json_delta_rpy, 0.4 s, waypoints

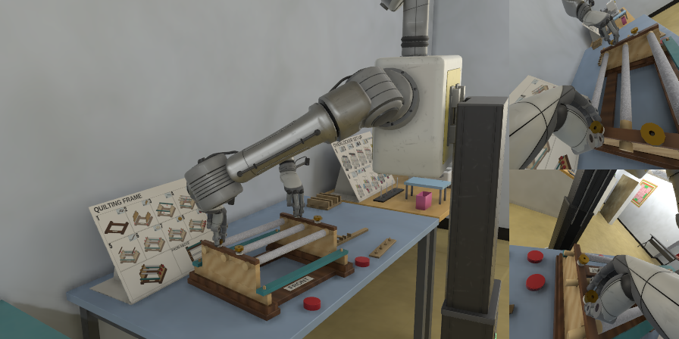R 514 -298 181, 0 -1 -100, -61 79 0, 20, tips 16 33 134, 26 68 135, 7 68 135, -11 44 63. L 617 66 181, 1 1 -100, -33 94 1, 20, tips 15 -32 134, 26 -67 135, 7 -69 135, -11 -44 64. Base. Camera -211 1291 739, 48 -85 -22, -87 -49 -3

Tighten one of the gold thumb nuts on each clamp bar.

{"right": {"position": {"x": -0.3, "y": -1.3, "z": 0.0}, "rotation": {"roll": 0.0, "pitch": -0.3, "yaw": -42.1}, "grip": 0.05, "thumb": {"thumb_x": 0.8, "thumb_y": 10.6, "thumb_z": -2.8}, "index": {"index_x": -1.0, "index_y": -3.3, "index_z": -0.9}, "middle": {"middle_x": -0.2, "middle_y": -5.8, "middle_z": -2.1}, "ring": {"ring_x": 0.0, "ring_y": 1.2, "ring_z": -2.5}}, "left": {"position": {"x": 0.7, "y": -1.0, "z": 1.0}, "rotation": {"roll": -1.0, "pitch": 0.6, "yaw": -45.9}, "grip": 0.04, "thumb": {"thumb_x": 1.0, "thumb_y": -12.0, "thumb_z": -3.0}, "index": {"index_x": -0.9, "index_y": 4.1, "index_z": -1.1}, "middle": {"middle_x": -0.5, "middle_y": 6.6, "middle_z": -2.1}, "ring": {"ring_x": 0.0, "ring_y": -2.0, "ring_z": -2.8}}, "base": {"forward": -0.1, "left": 0.0, "turn_left": 0.0}}
